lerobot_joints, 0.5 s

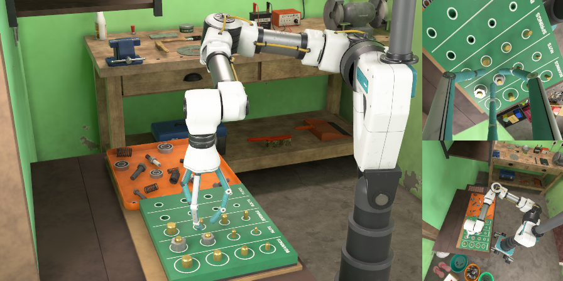R joints 103 2 -101 104 98 -78 -36, 455 173 86, 0 0 -100, -71 70 0, 35, tips 0 -24 199, 21 12 199, -21 12 199. Torso joints 356. Base. Camera 401 1334 825, 3 -91 -41, -100 -3 -1
{"j1.pos": 102.6, "j2.pos": 2.3, "j3.pos": -100.8, "j4.pos": 103.6, "j5.pos": 97.8, "j6.pos": -77.8, "j7.pos": -35.9, "grip.pos": 20, "thumb_x.pos": 0.0, "thumb_y.pos": -24.0, "thumb_z.pos": 199.3, "index_x.pos": 20.8, "index_y.pos": 12.0, "index_z.pos": 199.4, "middle_x.pos": -20.7, "middle_y.pos": 12.4, "middle_z.pos": 199.1, "t1.pos": 356.5, "forward.pos": 0.0, "left.pos": 0.0, "turn_left.pos": 0.0}

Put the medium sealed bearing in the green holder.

{"j1.pos": 104.1, "j2.pos": 19.4, "j3.pos": -103.0, "j4.pos": 109.8, "j5.pos": 97.6, "j6.pos": -78.1, "j7.pos": -39.7, "grip.pos": 29, "thumb_x.pos": 0.0, "thumb_y.pos": -32.5, "thumb_z.pos": 199.2, "index_x.pos": 27.6, "index_y.pos": 15.9, "index_z.pos": 199.4, "middle_x.pos": -27.6, "middle_y.pos": 16.3, "middle_z.pos": 199.1, "t1.pos": 356.7, "forward.pos": 0.0, "left.pos": -0.1, "turn_left.pos": 0.0}
